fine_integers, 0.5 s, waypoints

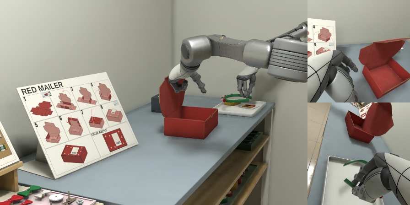R 450 -448 841, 0 -1 -100, 63 78 0, 0, tips 17 42 134, 26 57 135, 6 57 135, -11 45 62. L 575 232 982, -25 -62 -75, -97 23 13, 58, tips 10 0 134, 16 -102 135, 7 -47 80, -11 -43 71. Camera 222 1728 1259, 30 -93 -21, -95 -31 0
45025,-44823,84139,10397,29588,-92,0,1722,4234,13377,2625,5698,13509,641,5652,13477,-1095,4471,6208,57533,23234,98204,15765,-18970,4482,5797,1031,-12,13407,1606,-10155,13537,690,-4704,8020,-1069,-4333,7136

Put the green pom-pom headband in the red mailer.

45058,-44738,84635,10426,29658,24,0,1722,5634,12877,2412,4918,13204,592,4931,13097,-1096,4696,6040,57560,23216,98192,15757,-18976,4504,5796,1038,-45,13404,1652,-10083,13535,691,-4704,8029,-1067,-4333,7144
